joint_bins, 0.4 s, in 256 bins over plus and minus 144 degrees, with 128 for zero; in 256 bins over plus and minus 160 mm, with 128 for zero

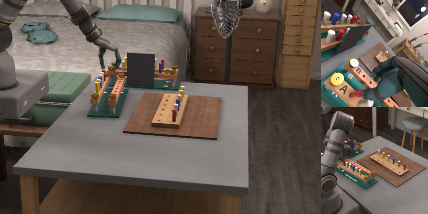R joints 5 30 62 122 -84 49 107, 375 285 121, -1 0 -100, 100 9 -1, 30, tips 13 17 106, 18 60 106, 4 60 105. Torso joints 513. Base. Camera 834 -1588 662, -13 93 -34, 99 15 2

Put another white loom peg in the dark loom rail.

134 130 126 125 127 125 123 89 128 129 127 128 128 128 128 128 128 129 128 128 128
